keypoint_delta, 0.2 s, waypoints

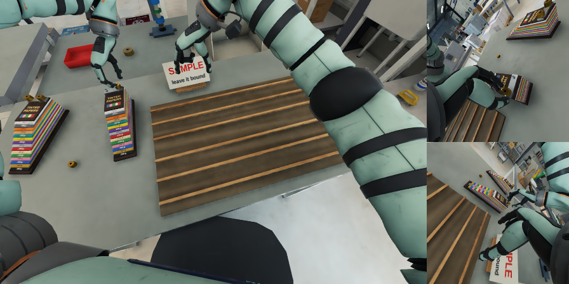R -65 271 379, 0 100 0, -100 0 -1, 50, tips 13 -3 104, 12 82 105, 5 36 62. L -316 314 404, 0 100 0, 31 0 95, 23, tips 12 -22 104, 19 -57 105, 5 -58 105. Base. Head 9 49. Camera 423, -3 87 48, 100 3 0

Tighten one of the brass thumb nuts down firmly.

R500500500495500499504500500t499501500i500500500m500501499 L499501500480499506519499494t500500500i500500500m500500500
